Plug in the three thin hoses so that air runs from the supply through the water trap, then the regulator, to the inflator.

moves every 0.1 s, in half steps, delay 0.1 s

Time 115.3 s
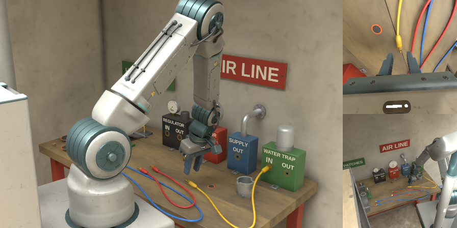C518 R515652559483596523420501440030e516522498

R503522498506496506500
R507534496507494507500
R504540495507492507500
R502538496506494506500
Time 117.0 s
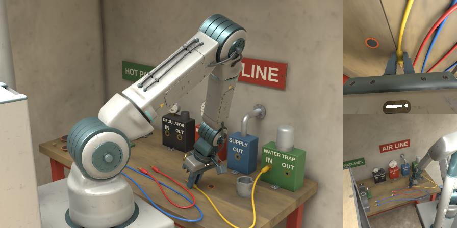C518 R516665558476593528423499436013e529535497

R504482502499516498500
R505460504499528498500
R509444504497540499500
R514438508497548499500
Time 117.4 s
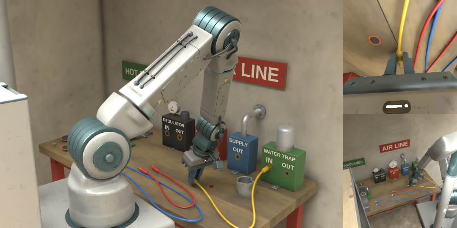C518 R517660559481593531414500448014e525530496

R522440512497552499500
R528448515497552499500
R535456518497552499500
R544468525496552500500
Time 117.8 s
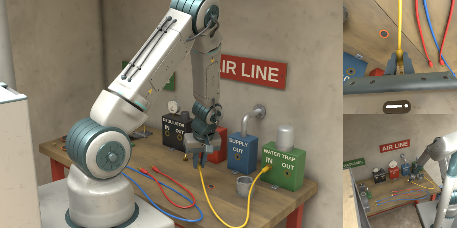C518 R522648561494594533401500484013e513518497

R552480527496552500500
R559492531496552500500e451506554
R563500534497552499500
R562512535497552499500
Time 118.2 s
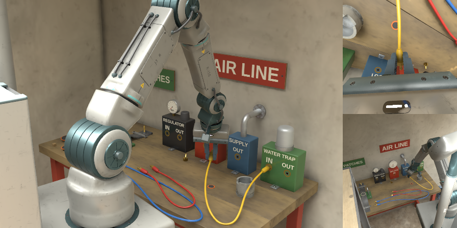C518 R534644568506595530403499524013e502516505

R558520530496552500500
R549530526497548502500
R538536523498544501500
R527532516498534501500
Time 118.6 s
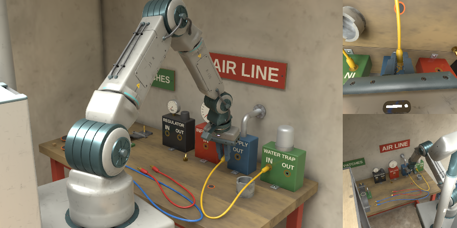C518 R546649574516596523418500557013e496524519

R514522508498522501500
R507510503
hold
R502500499
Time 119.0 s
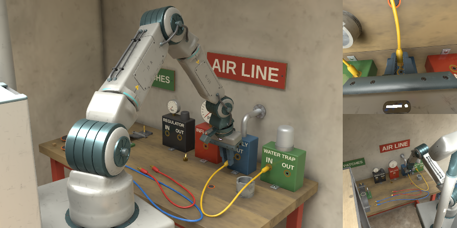C518 R549653576518596520427500568013e494531525

hold
hold
hold
R508504509497502502500
R518510517493502507500
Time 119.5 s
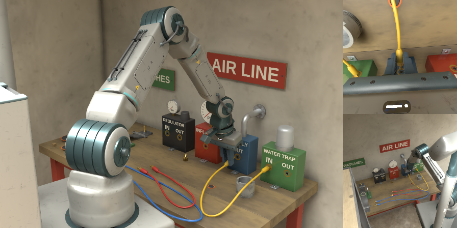C518 R549653576518596520427500568013e494531525

R518510517
R513502513
R511498510
R512498511
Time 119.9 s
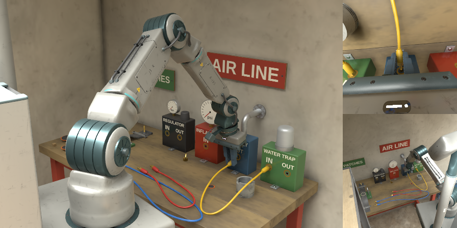C518 R552655579515597516427500569013e495535528

R508500509
hold
hold
R505498504
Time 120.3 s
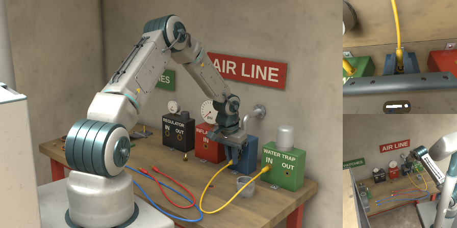C518 R553654580515597516427500569013e496537529

R506494506
R506492506
R505488504
R506484506
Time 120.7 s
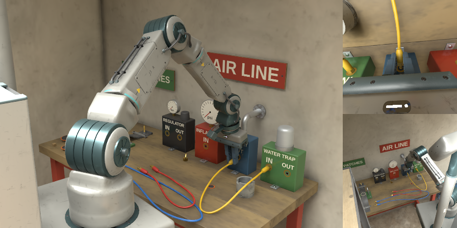C518 R553654580514598515427500568013e496537529

R506482506
hold
hold
R506486506
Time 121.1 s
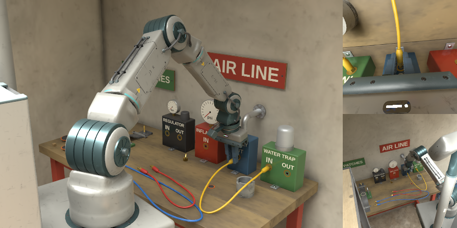C518 R553653580514598515427500569013e495537529

hold
hold
R506482506
R507478507
hold
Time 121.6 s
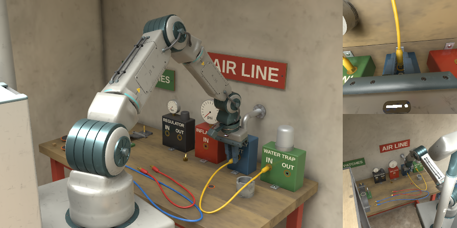C518 R553653580514598514427500569013e495536529

hold
hold
hold
R506494506
R506502506506500494500
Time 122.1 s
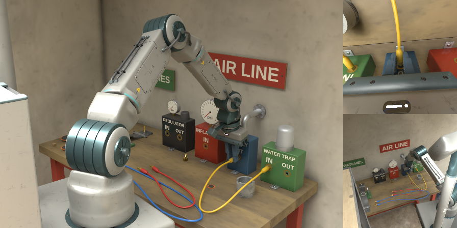C518 R553652581514598515427500569013e495536529

R513502513506500494500
R521500522505500497500
R527498528505500497500
R532498532507502493500
